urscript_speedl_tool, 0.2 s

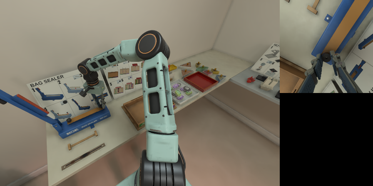R -256 564 500, 0 100 0, -98 0 18, 24. Base. Camera 672, 0 68 74, 100 0 0

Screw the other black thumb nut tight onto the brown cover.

speedl(in_tool([-0.001, 0.002, 0.001, 0.02, 0.00, 2.22]), a=5)
rq_move(254)
set_base([0.000, 0.000, 0.00])
